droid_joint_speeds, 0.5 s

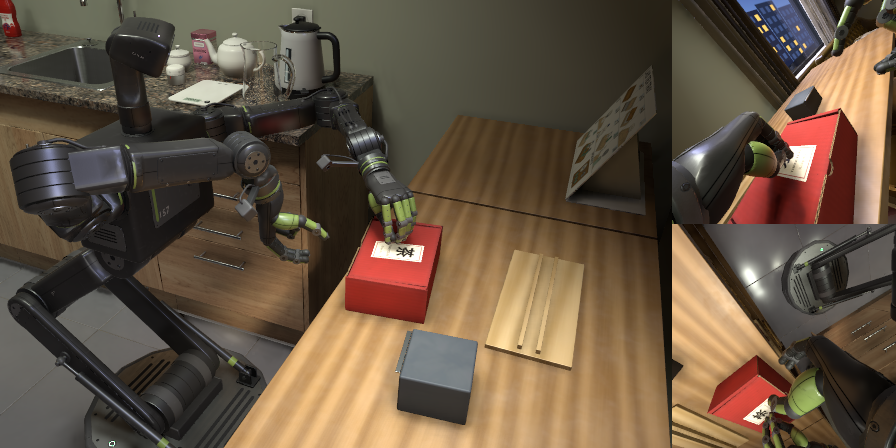R joints 138 38 -120 108 -56 59 38, 478 -93 150, 72 44 -54, -59 -3 -81, 49, tips 15 15 124, 24 79 125, 7 79 126, -10 40 66, -21 39 60. L joints 96 45 -90 100 78 -31 20, 578 60 105, 32 -33 -89, -62 63 -46, 0, tips 11 -53 118, 19 -46 124, 1 -52 126, -13 -51 122, -28 -53 110. Torso joints 248. Base. Camera 899 -929 755, -35 78 -51, 91 41 1

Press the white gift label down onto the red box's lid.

[0.00, 0.00, 0.00, 0.00, 0.00, 0.00, 0.00, 0.48, 0.000, 0.000, 0.000, 0.000, 0.000, 0.000, 0.000, 0.000, 0.000, 0.000, 0.000, 0.000, 0.000, 0.000, 0.000, -0.07, 0.04, -0.01, 0.11, -0.21, 0.02, 0.17, 1.00, -0.007, 0.034, 0.022, 0.004, -0.020, 0.014, 0.001, -0.008, 0.006, 0.000, 0.000, 0.000, 0.000, 0.000, 0.000, 0.000, 0.000, 0.000, 0.000]
